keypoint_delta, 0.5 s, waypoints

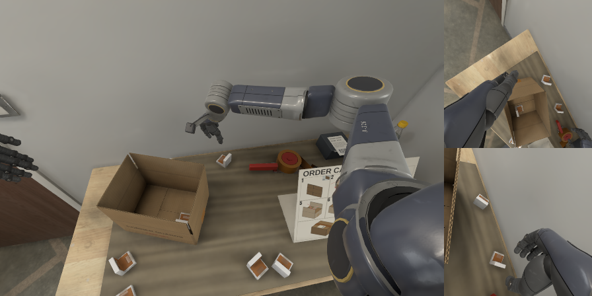R -25 530 492, 29 96 -2, -63 21 75, 44, tips 14 18 124, 21 76 125, 4 76 126, -13 76 121, -27 79 109. L -449 352 309, 86 39 34, 42 -91 -3, 29, tips 55 -104 75, 27 -145 95, 4 -150 106, -18 -145 97, -40 -122 85. Base. Head -20 50. Camera 803, 0 77 64, 100 0 0

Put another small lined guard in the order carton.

R544633533505504533480498522t500500500m500500500r500500500l500500500 L500500500t500500500i500500499m500497496r500500500l500500500 B500500500 E499500
